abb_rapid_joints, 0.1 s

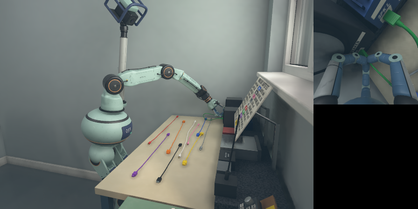R joints -42 69 51 120 -33 83, 645 466 43, 67 5 -74, -74 -5 -67, 1, tips 0 -4 129, 8 7 132, -9 6 132. Torso joints 286. Base. Camera 692 -1206 487, -32 92 -21, 95 32 -3
MoveAbsJ [-41.7,69.0,50.7,119.6,-32.5,82.6], vmax, fine, tool0;
g_MoveTo 1.4;
Set_thumb [0.0,-4.5,129.1];
Set_index [8.3,7.1,131.7];
Set_middle [-9.0,5.9,132.3];
Set_torso [285.6];
Set_base [0.0,0.0,0.0];

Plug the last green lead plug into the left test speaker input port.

MoveAbsJ [-40.9,71.0,46.5,122.5,-32.9,78.7], vmax, fine, tool0;
g_MoveTo 0.0;
Set_thumb [0.0,-3.3,128.0];
Set_index [-0.1,0.0,125.7];
Set_middle [0.3,0.3,125.9];
Set_base [-0.2,-0.1,0.0];
